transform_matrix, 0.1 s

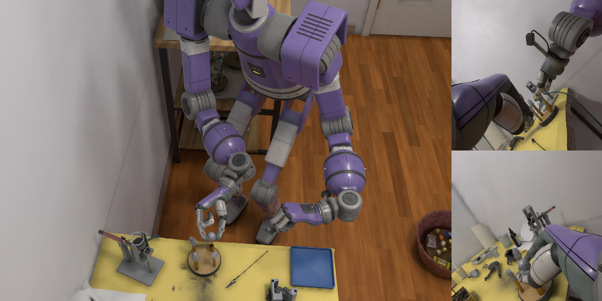R 507 141 749, 73 54 -41, 65 -74 17, 9, tips 17 30 124, 15 63 126, 6 45 63, -10 43 55. L 400 265 740, 63 -43 -64, -36 57 -74, 0, tips 14 -38 123, 19 -49 125, 6 -44 68, -10 -41 60. Base. Camera 1001 507 1827, -54 -35 -76, -54 84 0
right matrix: 0.218 0.648 0.730 0.507 0.389 -0.743 0.544 0.141 0.895 0.166 -0.414 0.749; gripper: 0.009; thumb: 0.017 0.030 0.124; index: 0.015 0.063 0.126; middle: 0.006 0.045 0.063; ring: -0.010 0.043 0.055
left matrix: -0.684 -0.364 0.632 0.400 -0.701 0.569 -0.430 0.265 -0.203 -0.737 -0.644 0.740; gripper: 0.000; thumb: 0.014 -0.038 0.123; index: 0.019 -0.049 0.125; middle: 0.006 -0.044 0.068; ring: -0.010 -0.041 0.060
base: 0.000 0.000 0.000

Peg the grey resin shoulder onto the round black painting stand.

right matrix: 0.214 0.642 0.737 0.507 0.397 -0.746 0.535 0.141 0.893 0.178 -0.414 0.736; gripper: 0.000; thumb: 0.017 0.040 0.121; index: 0.017 0.053 0.123; ring: -0.010 0.043 0.056
left matrix: -0.684 -0.364 0.632 0.400 -0.701 0.569 -0.430 0.265 -0.203 -0.738 -0.644 0.740; thumb: 0.015 -0.041 0.122; index: 0.018 -0.051 0.125
